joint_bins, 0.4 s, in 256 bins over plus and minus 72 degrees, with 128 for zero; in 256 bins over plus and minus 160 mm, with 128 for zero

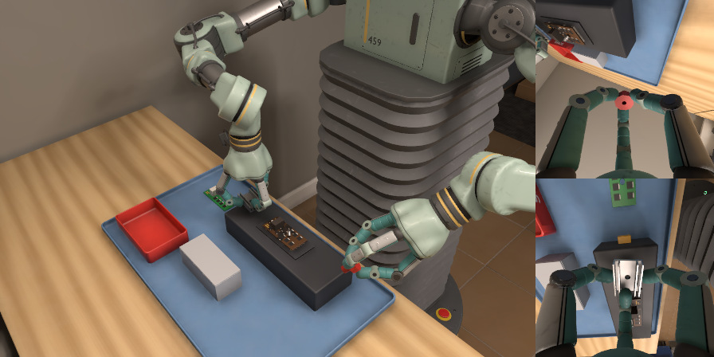R joints 75 18 -85 97 -140 111 78, 472 -28 86, 0 0 -100, -81 58 0, 29, tips 0 -23 134, 24 18 134, -12 8 128. L joints 18 68 -27 130 -139 54 155, 476 261 154, 64 -45 -62, -19 68 -70, 21, tips 0 17 146, 16 -9 146, -16 -12 147. Torso joints 408. Base. Camera 882 572 725, -47 -62 -62, -77 63 -4

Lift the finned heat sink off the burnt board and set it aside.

128 129 128 129 128 127 127 24 128 128 128 128 128 128 128 128 128 128 128 128 128 128 128 128 10 128 128 128 128 128 128 128 128 128 128 128 128 128
